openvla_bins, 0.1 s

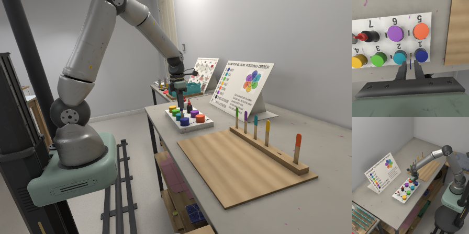R 25 -57 964, 13 94 31, 26 27 -93, 20. Base. Camera 383, -11 -94 -33

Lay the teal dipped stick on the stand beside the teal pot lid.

129 112 120 126 124 126 52 128 128 128
